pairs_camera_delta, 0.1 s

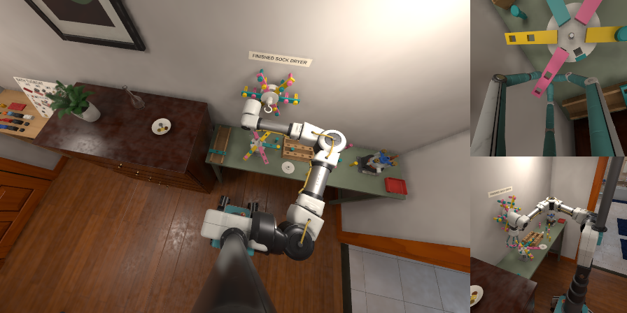R 118 -175 1038, 13 18 97, -94 33 6, 20, tips 0 -22 199, 10 10 197, -9 10 197. Base. Camera 1853, 0 -36 -93

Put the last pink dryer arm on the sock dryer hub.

position x=+1 y=+0 z=+2 rotation rx=+0.2 ry=-0.3 rz=-1.1 grip=-15 thumb thumb_x=+0 thumb_y=+12 thumb_z=-3 index index_x=-6 index_y=-8 index_z=-3 middle middle_x=+4 middle_y=-7 middle_z=-2 | base forward=+0 left=+0 turn_left=+0.0
